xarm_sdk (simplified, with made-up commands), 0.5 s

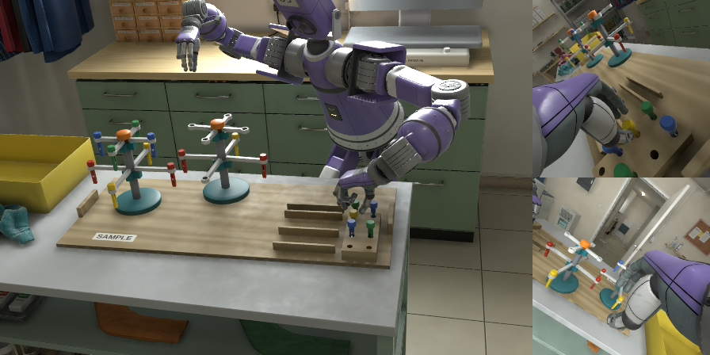R 354 -323 305, 31 22 -93, 76 53 38, 46, tips 15 16 124, 24 77 125, 6 77 125, -10 40 66. L 453 405 100, -2 -14 -99, -22 97 -14, 27, tips 15 -26 124, 23 -68 125, 7 -68 126, -10 -40 66. Base. Camera 1511 1238 934, -59 -65 -48, -70 71 -9
right.set_servo_cartesian([353.8, -322.5, 305.5, 157.9, 0.0, 125.0])
right.set_gripper_position(407)
right.move_thumb(14.8, 16.2, 124.1)
right.move_index(24.1, 77.2, 125.1)
right.move_middle(6.3, 77.0, 125.0)
right.move_ring(-9.8, 40.2, 65.8)
left.set_servo_cartesian([453.1, 404.9, 100.2, -172.1, -2.9, -167.7])
left.set_gripper_position(238)
left.move_thumb(14.8, -25.9, 124.4)
left.move_index(23.5, -67.6, 125.2)
left.move_middle(6.7, -68.0, 125.5)
left.move_ring(-9.8, -40.4, 66.0)
base.move(0.0, 0.0, 0.0)

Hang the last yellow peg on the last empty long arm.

right.set_servo_cartesian([353.9, -322.7, 305.2, 157.9, 0.0, 125.0])
right.set_gripper_position(404)
right.move_thumb(14.4, 16.0, 124.0)
right.move_index(24.1, 77.6, 125.2)
right.move_middle(6.3, 76.9, 125.0)
right.move_ring(-9.8, 40.1, 65.4)
left.set_servo_cartesian([452.4, 404.9, 87.3, -172.2, -2.9, -167.7])
left.set_gripper_position(154)
left.move_thumb(14.8, -31.1, 124.4)
left.move_index(23.5, -63.5, 125.2)
left.move_middle(6.7, -62.0, 125.5)
left.move_ring(-9.8, -40.4, 66.2)
base.move(0.1, -0.2, 0.0)
